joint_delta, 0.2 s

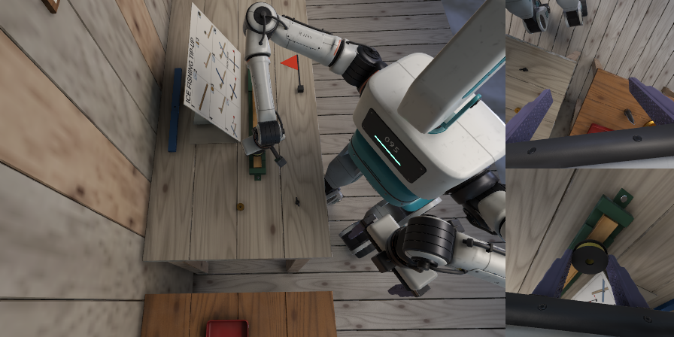R joints 117 47 -125 121 -87 88 -16, 375 -292 64, -3 -34 -94, 99 -10 0, 57. L joints -25 140 57 105 138 -94 52, 360 200 321, 0 0 -100, 0 100 0, 128. Torso joints 319. Base. Camera 610 148 1074, -17 -35 -92, -86 51 -4

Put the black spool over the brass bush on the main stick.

R486497495498487490505490 B500500500
